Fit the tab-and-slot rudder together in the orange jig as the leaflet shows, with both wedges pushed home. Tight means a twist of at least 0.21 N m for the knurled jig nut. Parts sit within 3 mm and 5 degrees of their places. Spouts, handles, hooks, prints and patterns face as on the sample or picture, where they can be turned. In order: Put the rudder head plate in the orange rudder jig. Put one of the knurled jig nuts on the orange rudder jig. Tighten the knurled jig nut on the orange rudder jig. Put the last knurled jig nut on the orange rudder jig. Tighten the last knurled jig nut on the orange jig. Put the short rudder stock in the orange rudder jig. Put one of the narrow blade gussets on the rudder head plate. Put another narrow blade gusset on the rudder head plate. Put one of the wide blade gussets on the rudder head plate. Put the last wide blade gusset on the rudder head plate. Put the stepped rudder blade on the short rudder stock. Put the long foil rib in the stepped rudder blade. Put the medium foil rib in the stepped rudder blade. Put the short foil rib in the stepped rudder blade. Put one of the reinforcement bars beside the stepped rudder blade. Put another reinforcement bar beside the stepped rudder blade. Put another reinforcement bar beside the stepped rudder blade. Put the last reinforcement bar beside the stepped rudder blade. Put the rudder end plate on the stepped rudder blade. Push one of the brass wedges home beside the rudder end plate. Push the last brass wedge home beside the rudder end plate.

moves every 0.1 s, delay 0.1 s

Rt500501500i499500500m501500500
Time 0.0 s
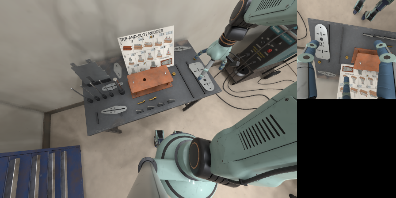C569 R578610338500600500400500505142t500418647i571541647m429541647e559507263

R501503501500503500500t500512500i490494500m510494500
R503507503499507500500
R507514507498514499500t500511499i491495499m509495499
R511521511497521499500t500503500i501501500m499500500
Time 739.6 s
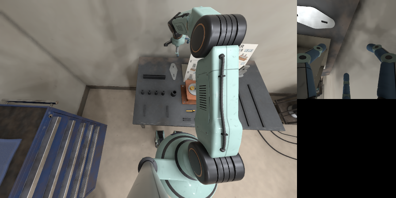C569 R560646414535586536516456589114t500435647i556532647m443532646e546551314

R500547500
R500533500
R500521499
R500510499
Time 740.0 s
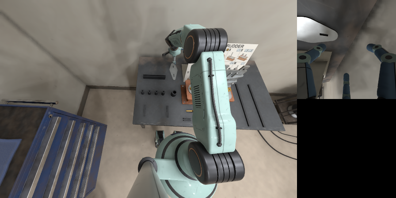C569 R560666414534586537516456589114t500435647i556532647m443532646e546563319

hold
hold
hold
R499506501
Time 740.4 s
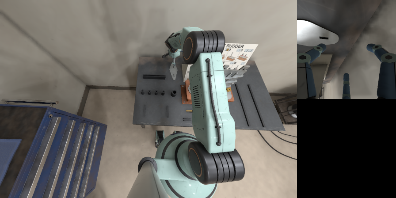C569 R560669414534586537516456588114t500435647i556532647m443532646e546564320

R499512501
R499513501
R499509501501500501500
R499506501
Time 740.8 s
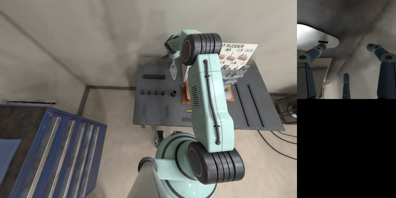C569 R559673414534586537516456588114t500435647i556532647m443532646e546567321

R500502500500500500500
R500500500
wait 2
R500502500
R500505500
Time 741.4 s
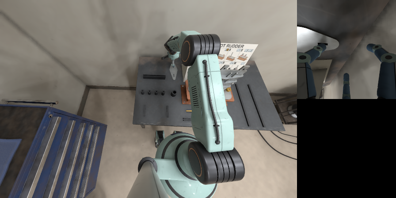C569 R559674415534586537516456588114t500435647i556532647m443532646e546568321

R500506500
R500500500
hold
hold
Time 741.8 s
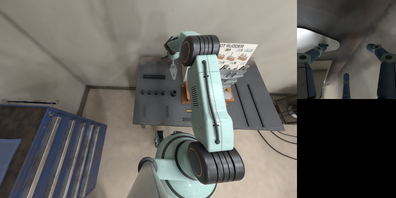C569 R559675414534587537516456589113t500436647i556532647m443532646e546569322

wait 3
R500501500
R500502500
R498502500t500499499
R496502501
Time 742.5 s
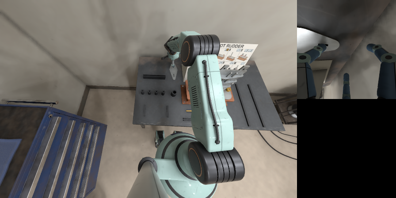C569 R559675415534587537516456588113t500436647i556532647m443532646e546569322

R493501502
R490501502
R486501502
R483501502
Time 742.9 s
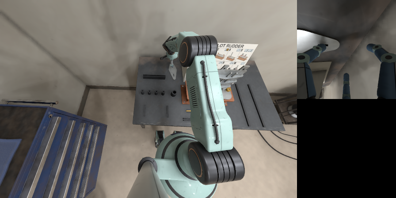C569 R556675415534587537516456589114t500435646i556532647m443532646e544570322

R482501500
R483501498t500498501
R483501496
R483501496
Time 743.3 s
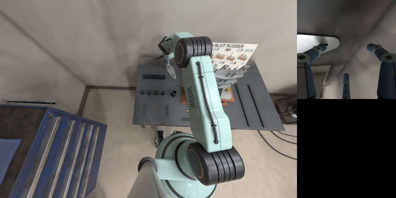C569 R548675415534587537516456589113t500436647i556532647m443532646e540570321

R482501496
R482501495
R483501495
R483501496t500497499
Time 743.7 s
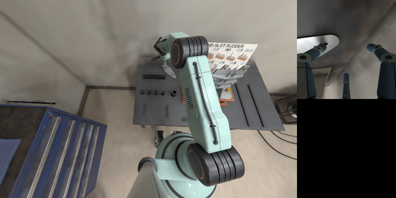C569 R541675412534587537516456588114t500435647i556532647m443532646e536570320

R483501496
R483501495
R483501495
R483501496
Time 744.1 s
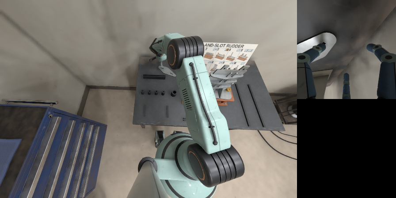C569 R533675410534586537516456588114t500434646i556532647m443532646e532569320

R483500496
R483500496
R483501496t500499500
R482501495
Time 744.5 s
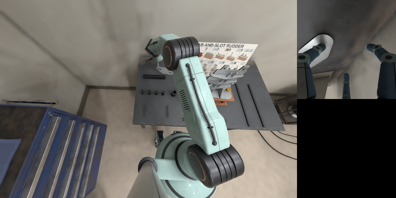C569 R526675408534586537516456588114t500434646i556532647m443532646e529569319

R482501495
R482500496
R482500496
R483500496
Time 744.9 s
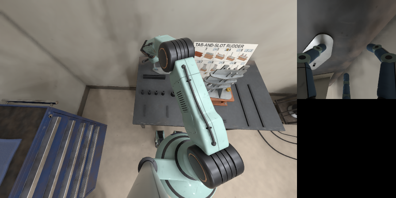C569 R519675406534586537515456588114t500435647i556532647m443532646e525570317

R485501496t500498500
R488501497
R493501499
Rt500497500
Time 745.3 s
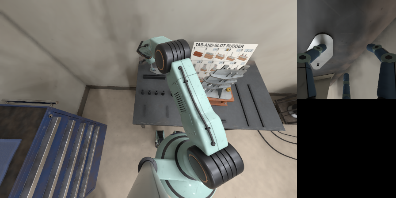C569 R513675405534586537515456588113t500436647i556532647m443532646e521571317

hold
hold
hold
R501490500
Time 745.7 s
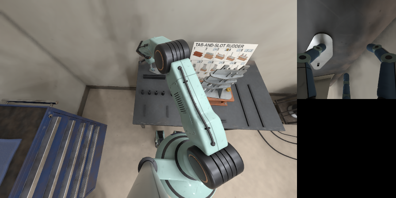C569 R513675405534587537516456588114t500434647i556532647m443532646e521571316

R502481499501501502500
R506481497505505508500t500501500
R511489495509509514500
R515491494510512519500
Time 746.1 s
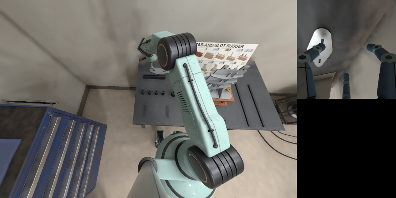C569 R514669404529587540524453585115t500433647i556532647m443532646e523564315

R516491494510513522500t500501500
R514493495509511520500
R510497495506508516500
R506504497503505510500
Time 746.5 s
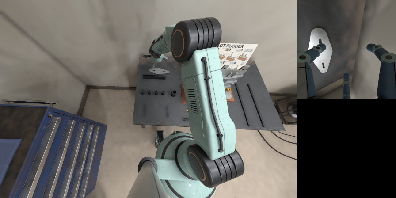C569 R520666402510587549551454572114t500435647i556532647m443532646e532551312

R503511499501502504500
R501510499500501501500
hold
hold
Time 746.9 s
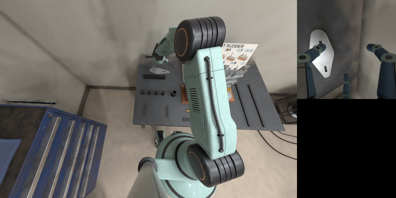C569 R521669401506587550557456569114t500435647i556532647m443532646e535551312

R499505500
R499511500
R499513500500499500500
R499510499
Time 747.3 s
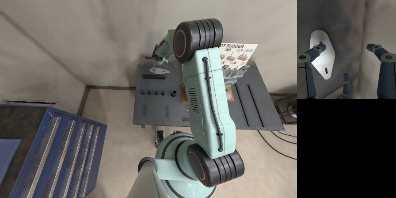C569 R521672401506587550557456569114t500435647i556532647m443532646e534553313

R499505499
R500502500
hold
hold
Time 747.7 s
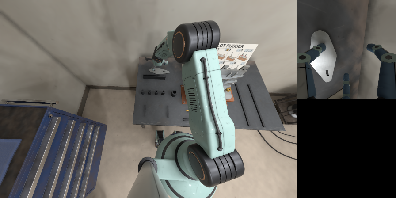C569 R520674401506587550556456570114t500435647i556532647m443532646e534554314

hold
R500502500
R500504500
R500506500
R500506500501500501500
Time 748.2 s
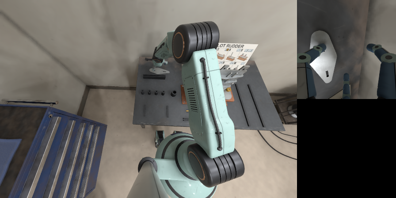C569 R520675401506587550556456570113t500436647i556532647m443532646e534555314

R500499500500500500500
hold
Rt500497500
Rt500499500
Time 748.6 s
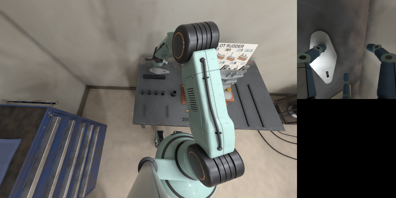C569 R520675401506587550557456570114t500435647i556532647m443532646e534555314

R500500500
hold
Rt500499499
R499500501500498499500
R497500502499495497500
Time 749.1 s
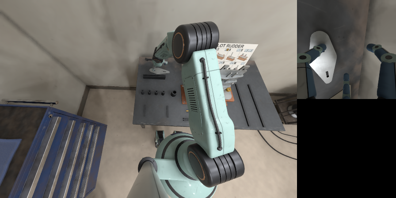C569 R520675401506587550557456570114t500435647i556532647m443532646e534555314

R493500504497491494500
R491500505496488492500
R489501504496485492500t500499500
R488501504496484491500
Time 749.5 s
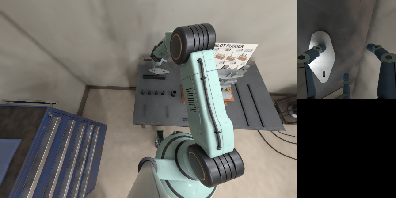C569 R518675402507588547544455578114t500435646i556532647m443532646e532557315

R489501504495485491500
R489502504495486491500
R488502503497489493500
R486501500498492495500t500498501
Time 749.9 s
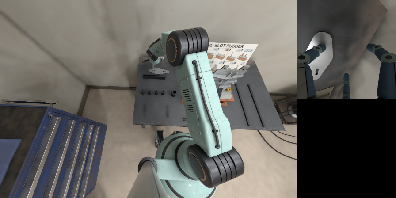C569 R513675404508590543519456588114t500435646i556532647m443532646e530561316

R483501498500495497500
R480501497
R479501497
R479501497
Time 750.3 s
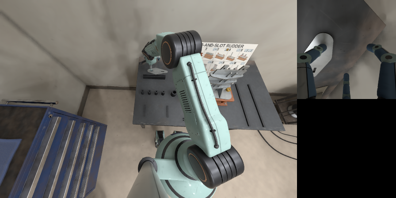C569 R506676403510590542508457590113t500436647i556532647m443532646e525562315

R478501498502500501500t500496499
R478500500503499500500
R478500503503499500500
R478500505503498501500
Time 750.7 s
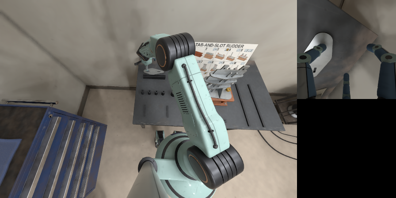C569 R497675402509589544507456589114t500435647i556532647m443532646e521564314

R478500506504497501500
R478500506504497500500
R478500506504497500500
R478500506504498501500t500499500
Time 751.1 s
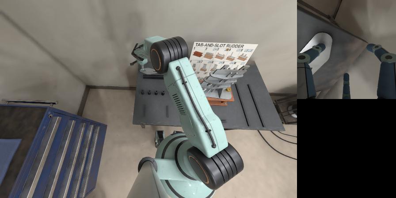C569 R488675404508588547503452588115t500433646i556532647m443532646e517567313

R481500505503498501500
R485501504503498501500t500501500
R491501503
hold
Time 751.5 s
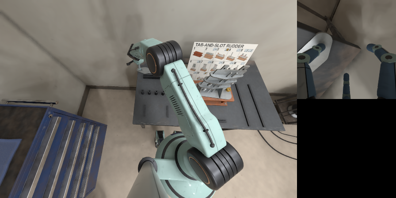C569 R481674406506586551499449586115t500433646i556532647m443532646e513570313

hold
hold
hold
R497501504501501501500
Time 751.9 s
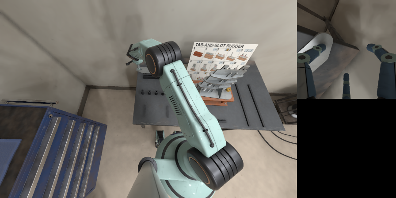C569 R480674406505586551499449586114t500435646i556532647m443532646e513570313

R494501507501502501500
R491501510501502502500
R490501511502502502500
R489500511502502502500
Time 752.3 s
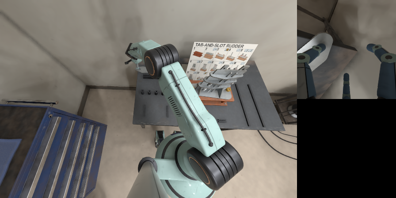C569 R477674409505586551501449586115t500434646i556532647m443532646e512573313

R490501510502503502500t500501501
R491501510502503502500
R493501508
R496501505
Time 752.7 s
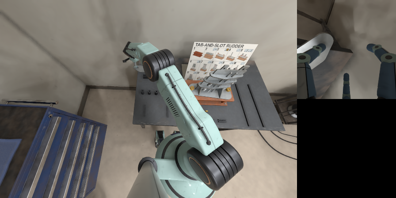C569 R473674412505585552505448585114t500434647i556532647m443532646e510579314

Rt500501500
R499501501501501501500t500501500
R500501501
hold
